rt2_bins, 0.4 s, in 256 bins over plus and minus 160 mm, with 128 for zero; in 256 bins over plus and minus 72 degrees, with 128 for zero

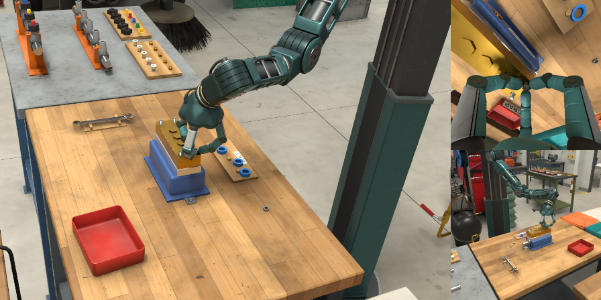R 485 304 115, 8 -3 -100, -57 82 -8, 15, tips 0 -16 135, 14 8 136, -14 8 137. Base. Camera 582 1321 807, -14 -82 -55, -99 10 9

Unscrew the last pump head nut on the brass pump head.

0 128 128 128 128 129 75 228 128 128 129 128 128 128 128 128 128 128 128 128
